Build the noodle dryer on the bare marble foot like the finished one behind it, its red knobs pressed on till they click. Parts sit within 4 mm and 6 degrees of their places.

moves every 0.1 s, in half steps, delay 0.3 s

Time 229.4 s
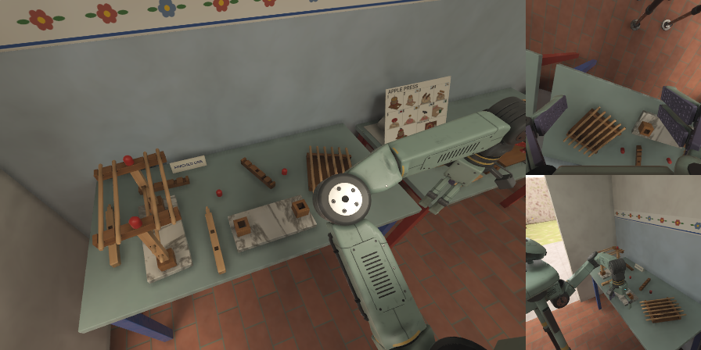C550 R616633342500600500423500436120e534598315

hold
B500499500
B502495500
B503489500
B505483500
B506479500
B508475500
B509470500
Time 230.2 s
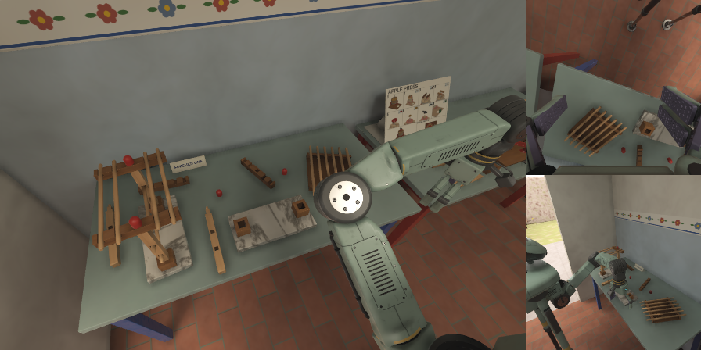C550 R617633345500600500423500436120e536598319

B510467500
B510463500
B511461500
B512459500
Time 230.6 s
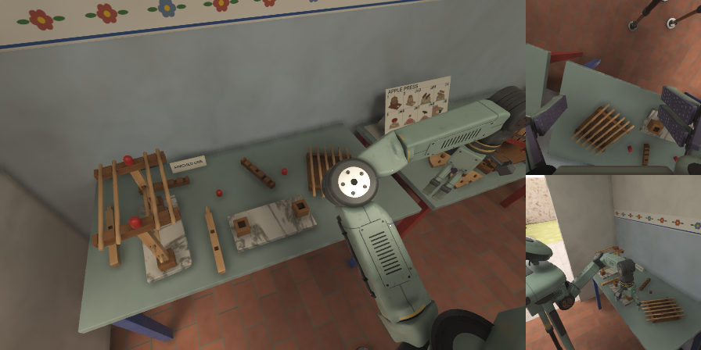C550 R624633355500600500423500436120e543598330

B512458500
B513457500
B512458499
B512459499
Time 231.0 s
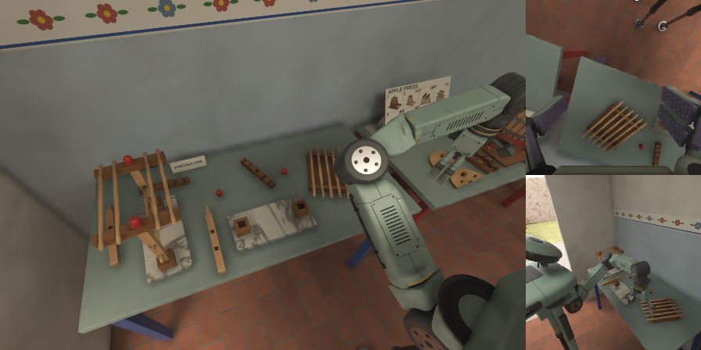C550 R634633370500600500423500436120e554598345

B512460500
B511462500
B510465500
B509468500
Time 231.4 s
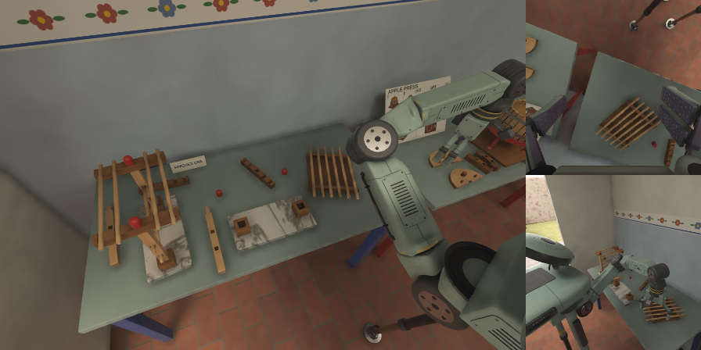C550 R645633386500600500423500436120e564598360

B508473500
B507477500
B506482500
B504486500
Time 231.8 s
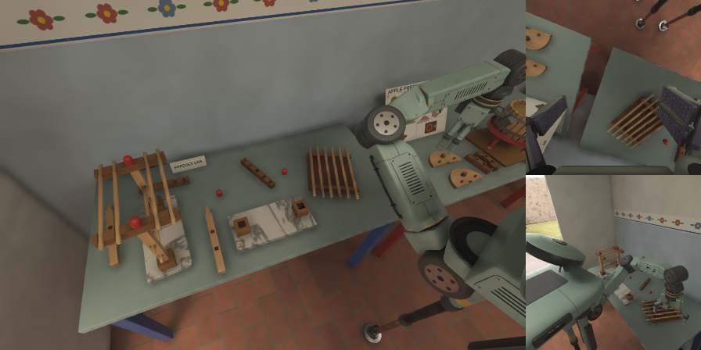C550 R654633399500600500423500436120e572598373

B502492500
hold
hold
R495500498500498500460
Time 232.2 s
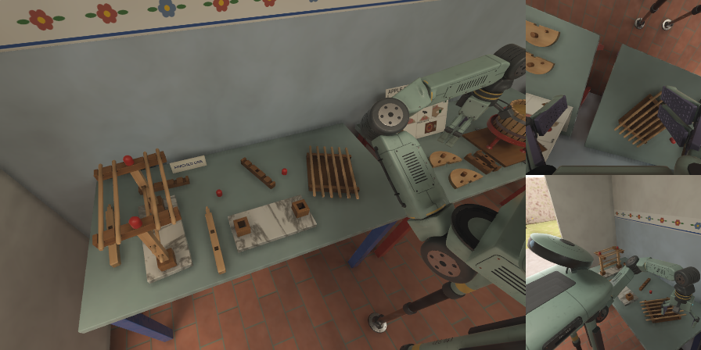C550 R658633405500600500423500436120e576598378

R468498490501482502460
R434496482501464502460
R408494476501454502460
R400494473502452504460
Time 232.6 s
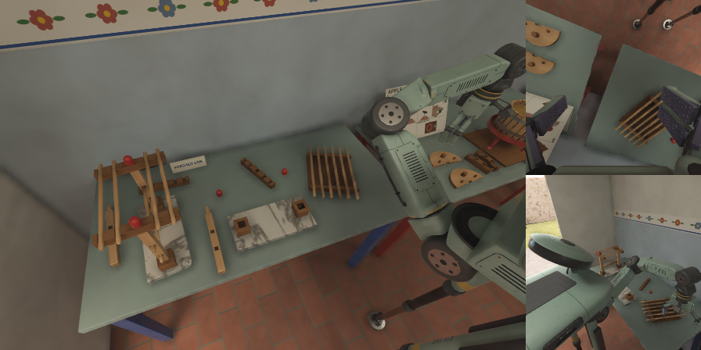C550 R657633405500600500424500435119e574598376

R397498471502452504460
R395500471502454504460
R395502471500458504466
R395502471497460504500
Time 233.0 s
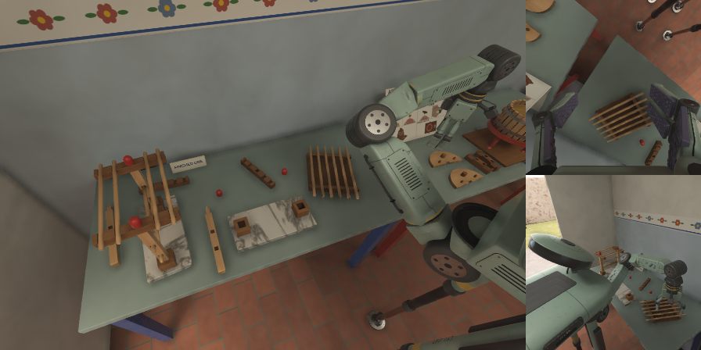C550 R637632400498600502451500413088e557596362

R394504470497460504500
R392506471500460504500
R397508471500464504500
R397510471499464503500
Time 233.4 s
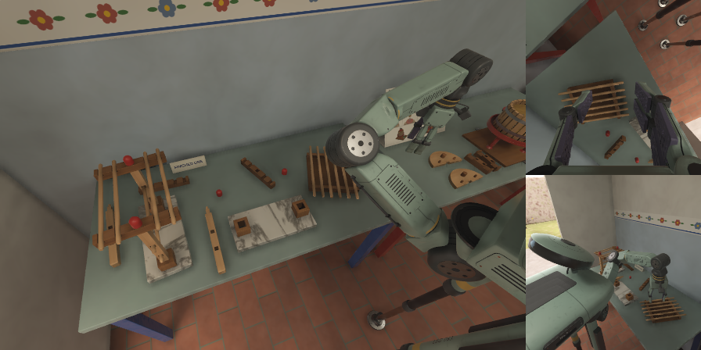C550 R614632394496600501481500402051e543598344

R394512470499464503500
R397512471497466504500
R398514472497466504500e482512419
R395516471497466504500e498488406
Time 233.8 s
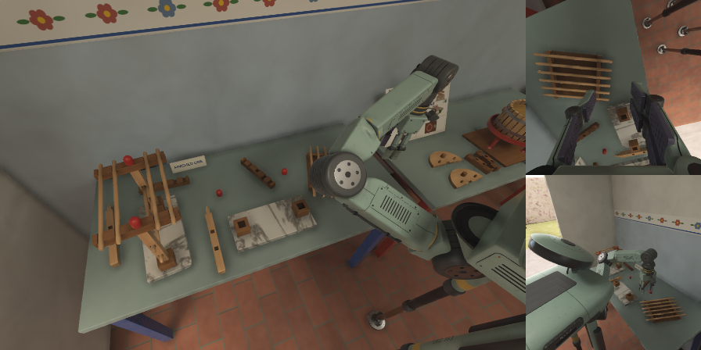C550 R594634389494600500506500400049e535601330

R395516471498466505500e503488410
R397516471500466504500e499508428
R395520471499466503500e495520439
R397522471497468504500e497518447
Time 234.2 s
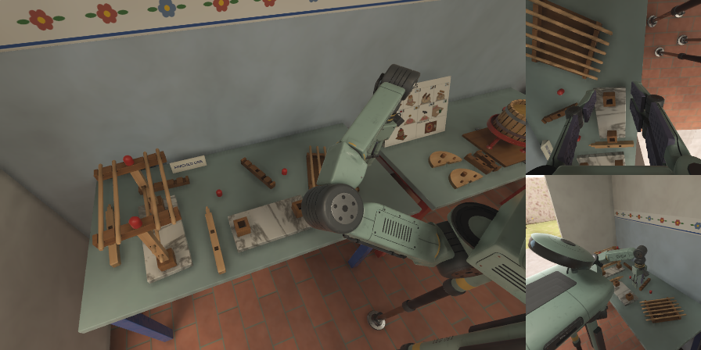C550 R568638382492600496534499406049e531603307

R398524472497466504500e503510453
R400524473499468503500e515488451
R398528472499466503500e515486456
R400528473497468504500
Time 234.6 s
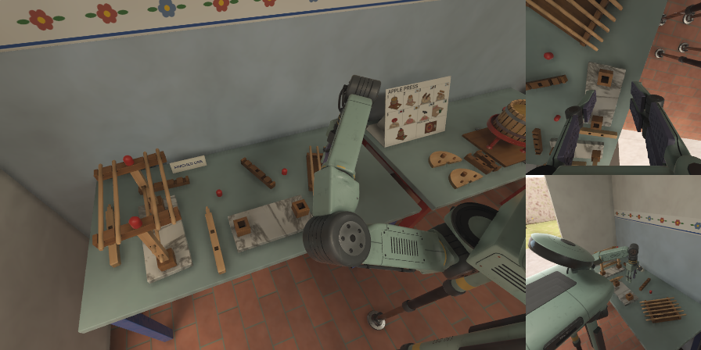C550 R546642376492599493556499417049e530607295

R400530473497468504500
R402534472497468504500
R402536472497466504500
R403538474499466503500
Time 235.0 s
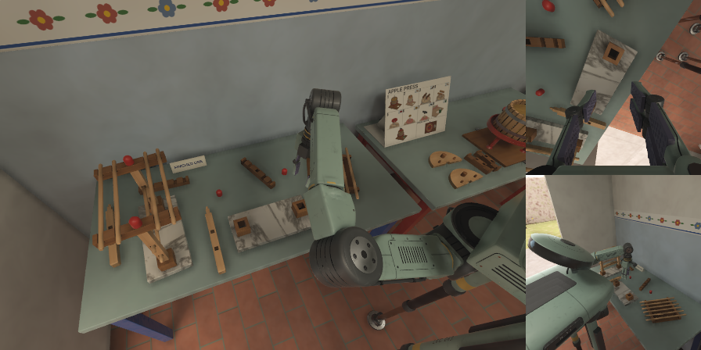C550 R524648370493599490575499434049e532607288

R404542476499466503500
R407544477497466504500
R407546477497466504500
R409550477497466504500
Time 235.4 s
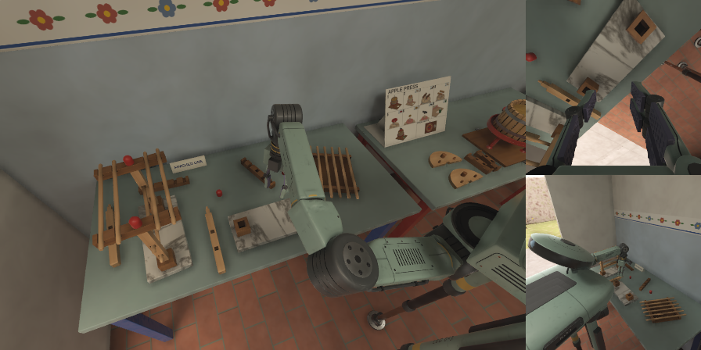C550 R502656364495599487590499456049e530611287

R409554477497464504500
R410558479496464502500
R416562481496464502500
R416568481496462502500
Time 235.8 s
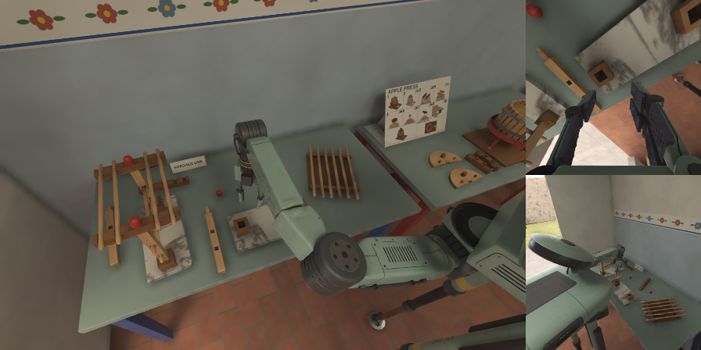C550 R484665359497599484597499477049e528615290

R421572483499462503500
R426574484499464503500
R432572486496464502500
R443564491496468502500
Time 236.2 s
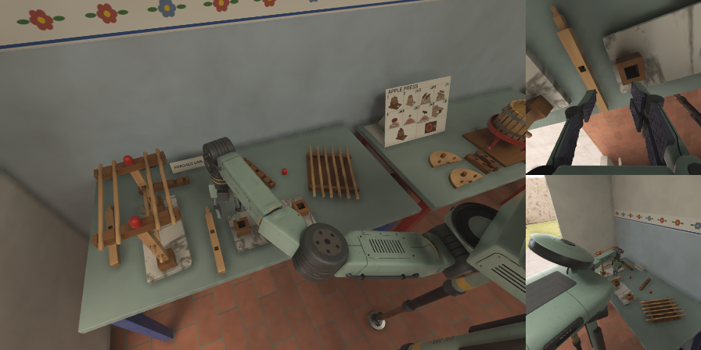C550 R463680354503598481600499509049e524626303

R468538499
R488512502499496503500
hold
hold
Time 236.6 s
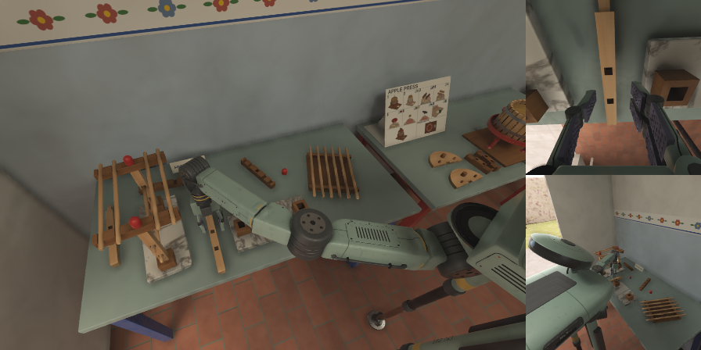C550 R450694350508598480594499533049e524635318

hold
hold
hold
R502500504
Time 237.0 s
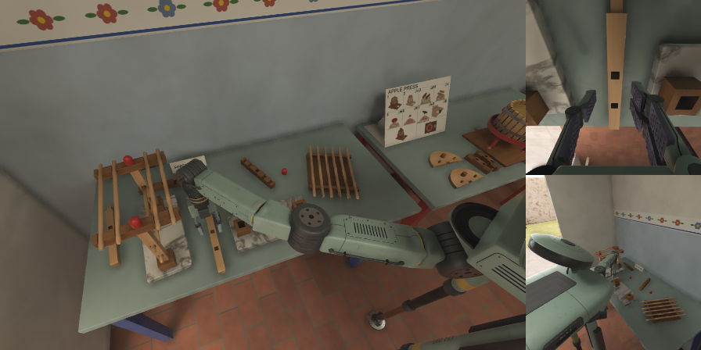C550 R449695350507598480594500534049e524635318

hold
hold
hold
R501522502
R500544504
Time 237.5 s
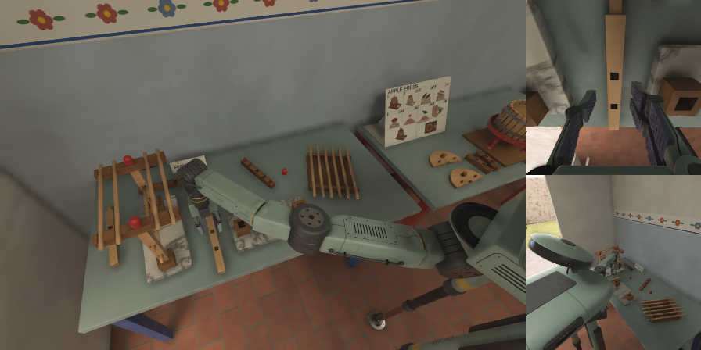C550 R450695351507598480594500534049e524635318

R500552504
R502548504
R500538500
R502532499
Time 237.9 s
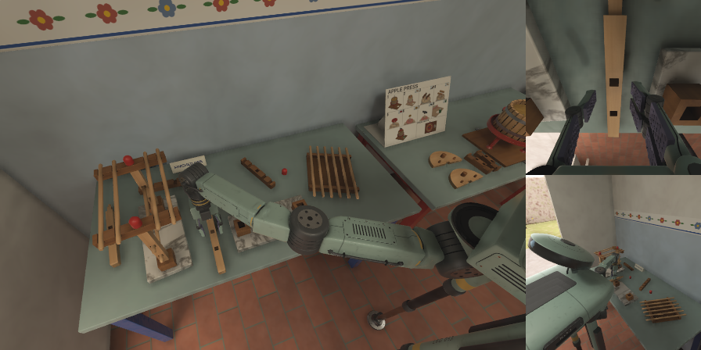C550 R450702352507598480594500534049e524638319

R504532500501500497464
hold
R503498501
R501498502500500500500
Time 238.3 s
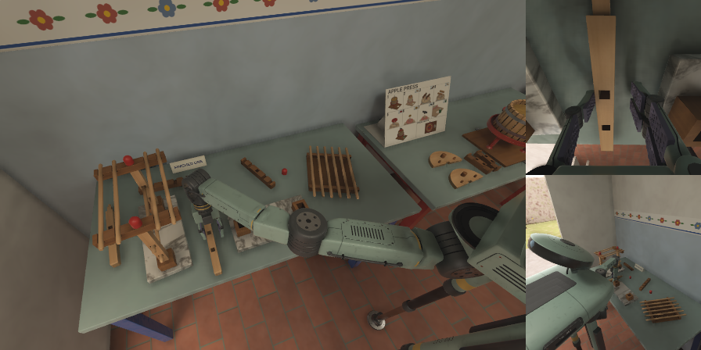C550 R449709351507598480594500534050e524641319

hold
hold
hold
hold
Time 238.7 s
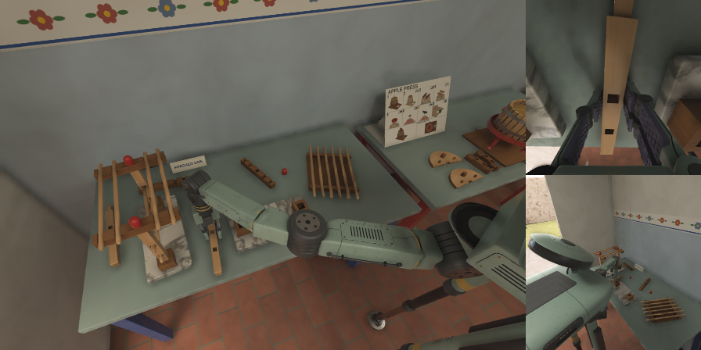C550 R450708352507598480594500533026e524641319

R500488500
R500466500
R500446500
R500436500
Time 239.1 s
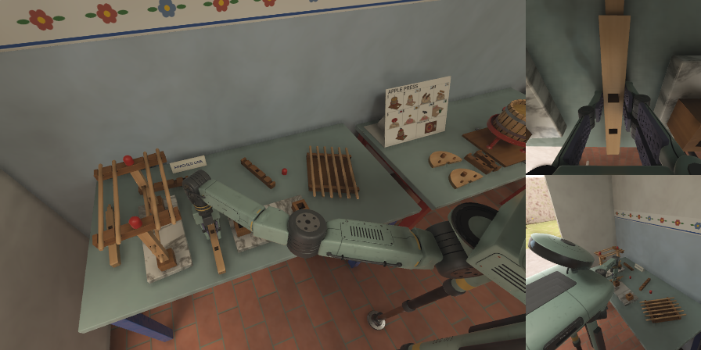C550 R450708352507598480594500534025e524641319

R500450500
R500476500
R500496500
hold
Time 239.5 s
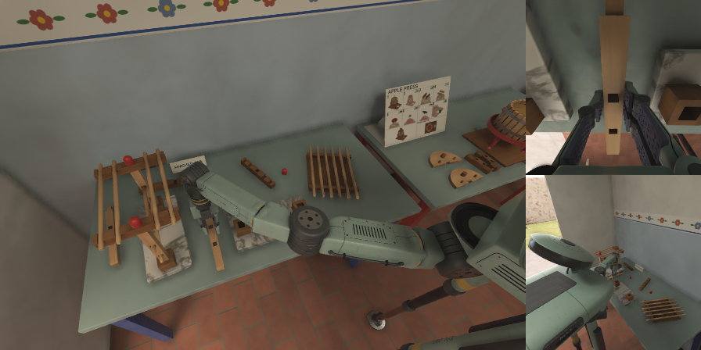C550 R450696352507598480594500534025e524635318

hold
hold
hold
R501500497
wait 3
